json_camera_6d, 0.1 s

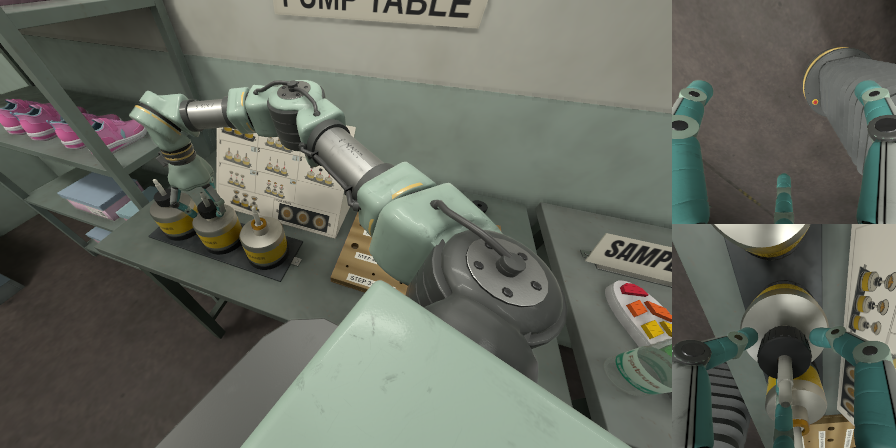R -336 -44 646, -1 67 74, 85 -39 36, 59, tips 0 -38 146, 32 19 146, -32 18 146. L -457 399 148, 0 67 74, 35 -69 63, 142, tips 0 82 147, 71 -41 147, -71 -41 147. Base. Head -50 48. Camera 567, 0 -67 -74
{"right": {"position": [-0.336, -0.044, 0.646], "rotation": [-0.534, -0.631, 0.564, 0.846, -0.393, 0.361], "gripper": 0.059, "thumb": [0.000, -0.038, 0.146], "index": [0.032, 0.019, 0.146], "middle": [-0.032, 0.018, 0.146]}, "left": {"position": [-0.457, 0.399, 0.148], "rotation": [-0.935, -0.263, 0.236, 0.354, -0.694, 0.627], "gripper": 0.142, "thumb": [0.000, 0.082, 0.147], "index": [0.071, -0.041, 0.147], "middle": [-0.071, -0.041, 0.147]}, "base": [0.000, 0.000, 0.000], "head": [-0.877, 0.836]}

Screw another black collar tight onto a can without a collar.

{"right": {"position": [-0.335, -0.044, 0.647], "rotation": [-0.925, -0.284, 0.252, 0.379, -0.686, 0.620], "gripper": 0.059, "thumb": [0.000, -0.037, 0.146], "index": [0.032, 0.019, 0.146], "middle": [-0.033, 0.018, 0.146]}, "left": {"position": [-0.457, 0.398, 0.148], "rotation": [-0.935, -0.264, 0.236, 0.354, -0.694, 0.627], "gripper": 0.142, "thumb": [0.000, 0.082, 0.147], "index": [0.071, -0.041, 0.147], "middle": [-0.071, -0.041, 0.147]}, "base": [0.000, 0.000, 0.000], "head": [-0.877, 0.836]}
